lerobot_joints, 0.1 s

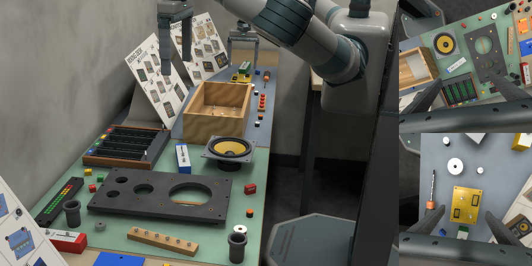R joints 103 69 -104 105 -86 87 -65, 546 -465 858, 0 0 -100, 98 17 0, 110. L joints 153 63 -130 100 118 -104 31, 482 468 1121, 0 0 -100, 0 100 0, 128. Torso joints 586. Base. Camera 29 1524 1451, 31 -85 -42, -94 -35 1
{"right_j1.pos": 102.8, "right_j2.pos": 69.5, "right_j3.pos": -103.8, "right_j4.pos": 104.7, "right_j5.pos": -86.1, "right_j6.pos": 86.8, "right_j7.pos": -65.4, "right_grip.pos": 86, "left_j1.pos": 153.2, "left_j2.pos": 63.0, "left_j3.pos": -130.3, "left_j4.pos": 100.1, "left_j5.pos": 118.0, "left_j6.pos": -103.7, "left_j7.pos": 30.9, "left_grip.pos": 100, "t1.pos": 585.8, "forward.pos": 0.0, "left.pos": 0.0, "turn_left.pos": 0.0}

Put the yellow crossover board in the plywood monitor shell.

{"right_j1.pos": 102.4, "right_j2.pos": 69.7, "right_j3.pos": -104.0, "right_j4.pos": 104.9, "right_j5.pos": -86.7, "right_j6.pos": 86.4, "right_j7.pos": -65.3, "right_grip.pos": 86, "left_j1.pos": 153.2, "left_j2.pos": 63.0, "left_j3.pos": -130.3, "left_j4.pos": 100.1, "left_j5.pos": 117.9, "left_j6.pos": -103.8, "left_j7.pos": 30.9, "left_grip.pos": 100, "t1.pos": 585.9, "forward.pos": 0.0, "left.pos": 0.0, "turn_left.pos": 0.0}
